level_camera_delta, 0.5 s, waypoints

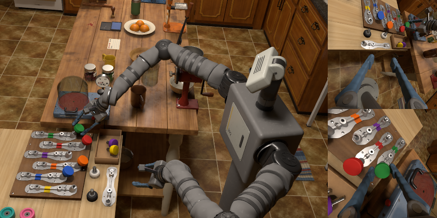R -295 1322 1371, -60 80 -6, -70 -48 52, 46. L 9 1224 1010, -52 70 48, 27 -40 88, 53. Camera 1346, 6 65 76, 100 -9 0

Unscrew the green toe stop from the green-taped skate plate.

R500496499505493501510 L500500500
